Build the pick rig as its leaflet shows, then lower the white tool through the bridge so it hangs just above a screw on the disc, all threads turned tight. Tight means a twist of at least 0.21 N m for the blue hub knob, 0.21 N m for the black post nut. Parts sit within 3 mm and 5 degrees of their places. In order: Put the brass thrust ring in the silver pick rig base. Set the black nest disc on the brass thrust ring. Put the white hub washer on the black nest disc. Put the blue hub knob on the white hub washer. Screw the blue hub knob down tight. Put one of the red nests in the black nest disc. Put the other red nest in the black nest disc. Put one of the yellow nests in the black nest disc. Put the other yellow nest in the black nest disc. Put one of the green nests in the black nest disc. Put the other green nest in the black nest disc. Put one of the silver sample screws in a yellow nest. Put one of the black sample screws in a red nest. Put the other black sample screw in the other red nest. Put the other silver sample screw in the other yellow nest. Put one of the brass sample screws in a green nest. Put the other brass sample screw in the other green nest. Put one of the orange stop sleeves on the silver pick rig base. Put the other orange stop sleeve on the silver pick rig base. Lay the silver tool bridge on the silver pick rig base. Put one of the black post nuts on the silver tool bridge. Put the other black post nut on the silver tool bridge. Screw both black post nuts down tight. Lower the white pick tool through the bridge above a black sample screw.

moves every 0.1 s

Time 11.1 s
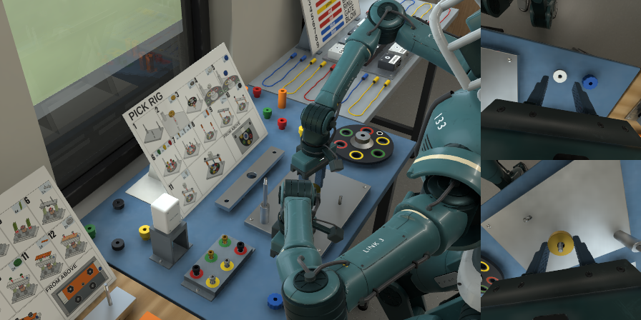C539 R538736502500600500426500433046e580649554 L521738443500600501445500417047e521668369

R500522500
R500518500
R500512501
R500506500
hold
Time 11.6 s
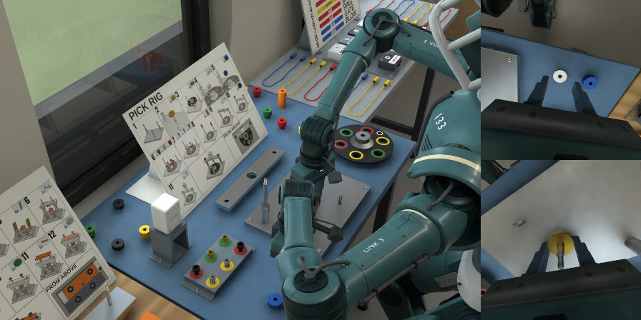C539 R538745502500600500426500433046e578653553 L521738443500600501445500417047e521668369

hold
R500502500501500500514
hold
hold
hold
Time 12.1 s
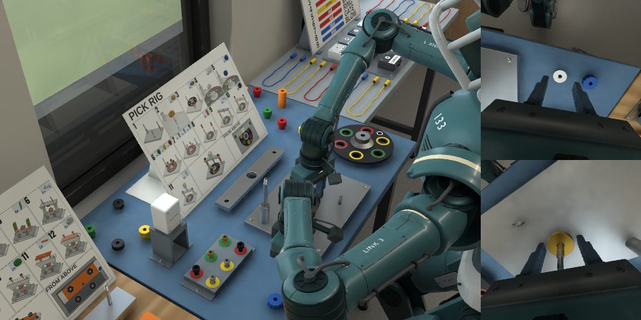C539 R538746502500600501426500433060e578653553 L521739443500600501445500417047e521668369

R500498500
R500490500499500500500
R500479500
R500467501
R502460503500500500497
